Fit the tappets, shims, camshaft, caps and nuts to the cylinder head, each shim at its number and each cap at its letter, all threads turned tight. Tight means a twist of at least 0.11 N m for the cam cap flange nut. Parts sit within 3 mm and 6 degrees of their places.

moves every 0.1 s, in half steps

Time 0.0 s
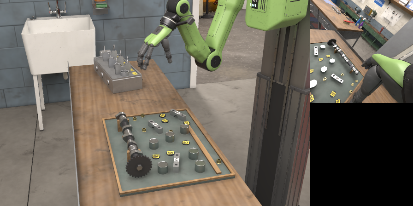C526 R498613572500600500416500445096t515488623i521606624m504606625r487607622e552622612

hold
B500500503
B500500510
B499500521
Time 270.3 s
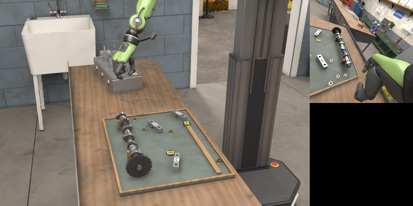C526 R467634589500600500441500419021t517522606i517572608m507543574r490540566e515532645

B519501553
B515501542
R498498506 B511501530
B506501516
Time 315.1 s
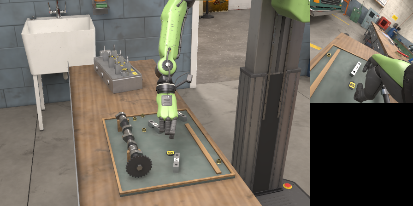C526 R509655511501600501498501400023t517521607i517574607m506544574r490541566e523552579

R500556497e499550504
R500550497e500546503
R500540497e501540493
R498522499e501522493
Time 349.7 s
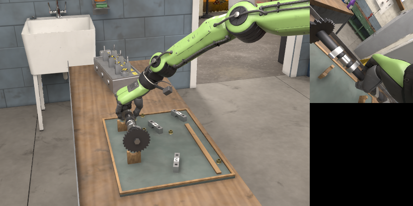C526 R473640518490595528403497477010t517530624i516566624m506544563r490542556e557554487

R507440495e498452499
R507438495e497452497
R510438495e497452497
R510442495t500532486i504473490m500501500r500501500e498454499
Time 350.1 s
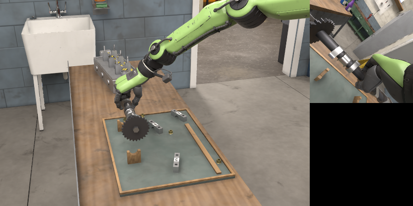C526 R473629518490595528403497477010t517530624i516566624m506544563r490542556e558544487

R510454495e502462501
R507470495
hold
hold
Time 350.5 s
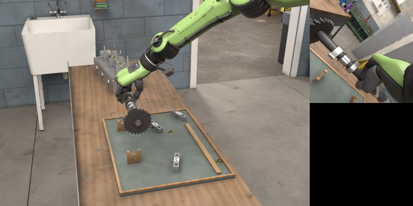C526 R474624518488595529403495477010t516530624i516566624m506545563r490543556e559538488

hold
hold
hold
B499500501
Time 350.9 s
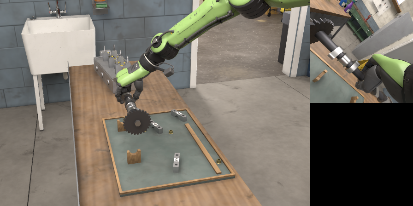C526 R474625518488595529403495477010t516530624i516566624m506545563r490543556e559539488

B495500505
B488500511
B482500518
B476499524
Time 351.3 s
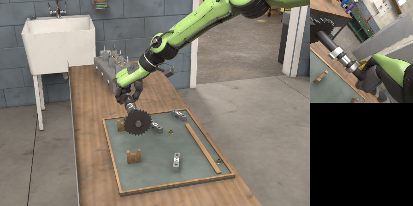C526 R473625516488595528403495475010t516530624i516566624m506545563r490543556e559539489

R503486500 B470499530
R501486496 B464499534
B460499538
B454498545
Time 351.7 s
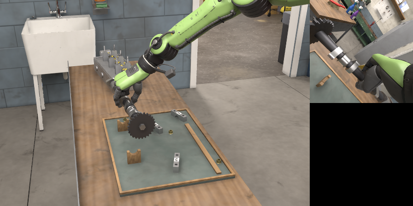C526 R472624510485595527406495466010t516530624i516566624m506545563r490543556e560538491

B449498550
R503488497 B445497553
B441497556
R503488497500498500500 B437496560
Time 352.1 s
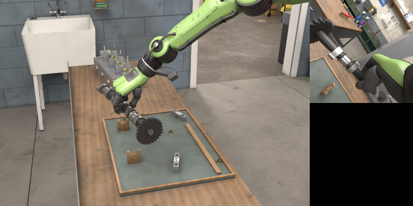C526 R472624498481595524413495451010t516530624i516566624m506545563r490543556e562538494

R501488498 B433496562
B431496565
B429495567
B427495570
